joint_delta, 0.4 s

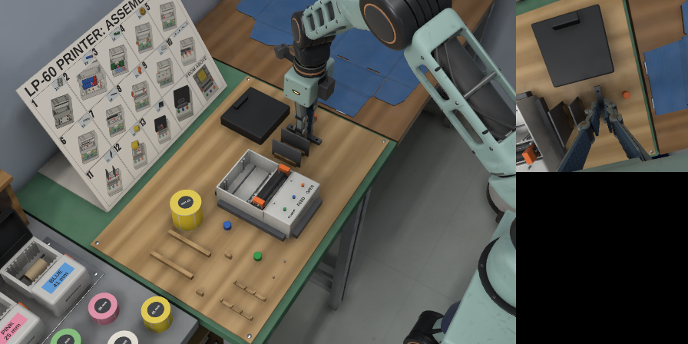R joints 10 53 -20 90 24 42 -38, 534 -220 23, 0 0 -100, -4 -100 0, 11. Torso joints 400. Base. Camera 120 628 1093, 32 -52 -79, -85 -53 0

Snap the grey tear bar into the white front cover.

R479454482517490530533489
